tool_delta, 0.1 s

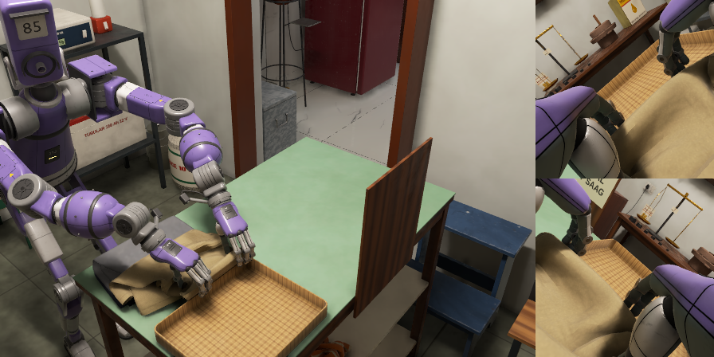R -200 907 932, 19 98 -8, 89 -21 -40, 63, tips 15 8 125, 21 86 125, 4 86 125, -12 87 122. L -106 909 1039, 11 98 -17, -54 20 82, 64, tips 15 -8 124, 21 -86 126, 4 -86 126, -12 -87 122. Base. Camera 1766, -1 54 84, 100 2 0

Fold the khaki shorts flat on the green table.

R499500503500500500495t500504500i500494500m500495500r500495500 L499501504500500500495t500494500i500504500m500505500r500505500 B500500500
